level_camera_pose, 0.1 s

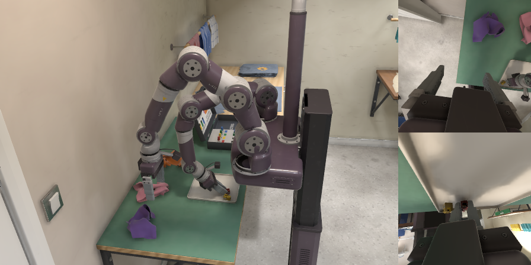R 55 1016 1328, 67 74 10, -15 0 99, 17. L -197 749 1012, 0 100 0, 24 0 97, 94. Base. Camera 1040, -3 47 88, 100 6 0
R514754582567574510485500599017 L451687503500600500524500597094 B500500500

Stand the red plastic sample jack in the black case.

R514754582567574510485500599013
